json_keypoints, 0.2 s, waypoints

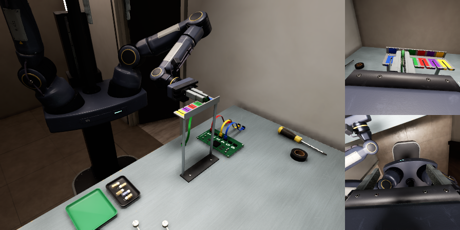R 305 47 497, 0 0 -100, 0 -100 0, 110. L 548 250 261, 98 18 0, 18 -98 0, 7. Camera 1068 -177 617, -73 43 -53, 52 86 -1
{"right": {"points": [305.4, 47.5, 617.5, 305.1, 112.3, 497.4, 305.1, -17.7, 497.6]}, "left": {"points": [430.1, 228.3, 261.5, 550.5, 237.1, 261.5, 545.5, 263.7, 261.4]}}

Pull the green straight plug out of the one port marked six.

{"right": {"points": [305.3, 47.4, 617.4, 305.2, 112.3, 497.4, 305.2, -17.7, 497.5]}, "left": {"points": [430.1, 228.3, 261.4, 552.0, 229.1, 261.5, 544.0, 271.7, 261.4]}}
